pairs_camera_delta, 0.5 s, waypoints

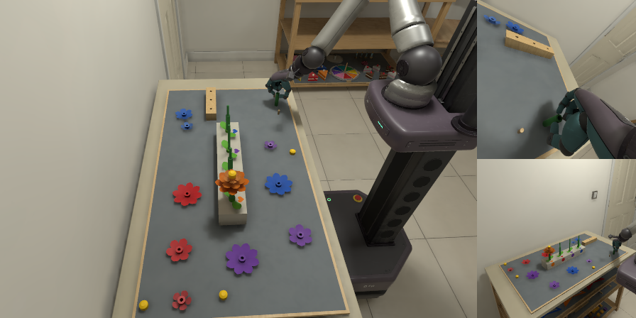R 158 -254 1322, -2 69 72, -80 -44 40, 9, tips 18 30 107, 18 65 108, 7 43 74, -10 40 66, -21 39 60. Base. Camera 819, 2 -70 -72

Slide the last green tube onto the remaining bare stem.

position x=+0 y=+0 z=+0 grip=-7 thumb thumb_x=+0 thumb_y=+3 thumb_z=-1 index index_x=+1 index_y=-6 index_z=-1 middle middle_x=+0 middle_y=+0 middle_z=+0 ring ring_x=+0 ring_y=+0 ring_z=+0 little little_x=+0 little_y=+0 little_z=+0 | base forward=+0 left=+0 turn_left=+0.0
